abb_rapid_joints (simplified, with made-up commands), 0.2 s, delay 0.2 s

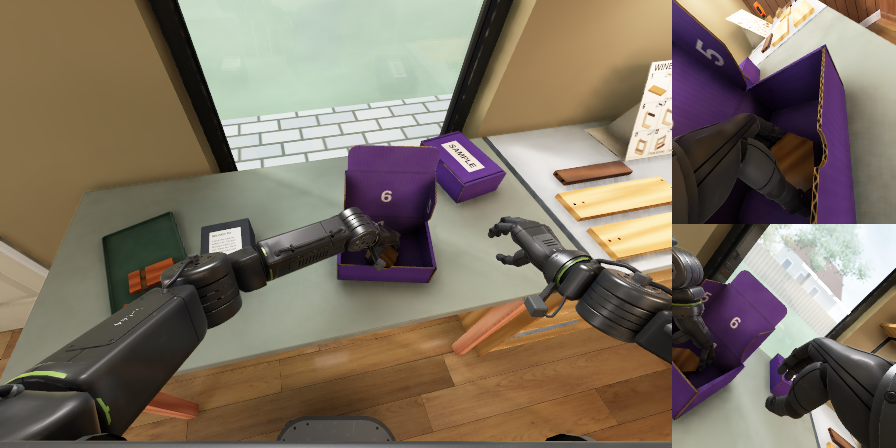R joints -51 74 23 135 3 -28 68, 432 -310 1062, 46 10 -88, 87 18 47, 31, tips 13 18 105, 17 61 105, 4 61 105, -10 61 102, -23 63 91. L joints 50 3 -78 63 45 -43 9, 526 -123 878, 0 0 -100, -61 80 0, 81, tips 13 11 103, 18 -88 105, 4 -89 105, -11 -91 102, -23 -86 87. Torso joints 857. Base. Head 0 52. Camera 128 -2 1520, 61 0 -79, 0 -100 0
T_ROB_R: MoveAbsJ [-51.1,74.3,23.3,134.8,2.7,-27.6,68.4], v10, fine, tool0;
T_ROB_R: g_MoveTo 30.8;
T_ROB_R: Set_thumb [12.9,17.7,104.8];
T_ROB_R: Set_index [17.4,61.1,105.3];
T_ROB_R: Set_middle [3.5,61.1,105.3];
T_ROB_R: Set_ring [-10.4,61.1,102.4];
T_ROB_R: Set_little [-23.0,63.0,91.5];
T_ROB_L: MoveAbsJ [50.3,2.6,-77.9,62.5,44.7,-42.8,9.4], v10, fine, tool0;
T_ROB_L: g_MoveTo 80.6;
T_ROB_L: Set_thumb [12.8,10.8,103.1];
T_ROB_L: Set_index [18.0,-87.5,104.8];
T_ROB_L: Set_middle [3.6,-89.5,105.3];
T_ROB_L: Set_ring [-10.7,-90.5,102.0];
T_ROB_L: Set_little [-23.3,-86.0,86.8];
Set_torso [856.6];
Set_base [0.0,0.0,0.0];
Set_head [0.0,52.0];

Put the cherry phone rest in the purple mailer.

T_ROB_R: MoveAbsJ [-51.1,74.3,23.3,134.9,2.7,-27.6,68.4], v10, fine, tool0;
T_ROB_R: g_MoveTo 31.2;
T_ROB_R: Set_thumb [13.0,17.7,104.8];
T_ROB_R: Set_index [17.4,61.3,105.4];
T_ROB_R: Set_middle [3.5,61.4,105.7];
T_ROB_R: Set_little [-23.0,62.9,91.4];
T_ROB_L: MoveAbsJ [53.3,10.0,-75.3,82.4,42.9,-55.4,17.5], v400, fine, tool0;
T_ROB_L: Set_thumb [12.7,10.5,103.1];
T_ROB_L: Set_index [18.0,-89.4,104.0];
T_ROB_L: Set_middle [3.6,-89.0,105.3];
T_ROB_L: Set_ring [-10.7,-90.7,102.0];
T_ROB_L: Set_little [-23.5,-88.9,84.9];
Set_base [0.0,-0.2,0.0];
